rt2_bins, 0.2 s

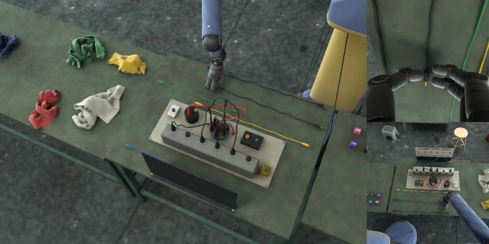R 502 -608 883, 5 -7 -100, 100 3 5, 17, tips 0 -20 159, 15 19 160, -15 19 160. Base. Camera 1504 -37 2623, -36 -31 -88, -50 86 -9

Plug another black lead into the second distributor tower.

0 129 128 128 128 128 128 226 128 128 128 128 128 128 128 128 128 128 128 128
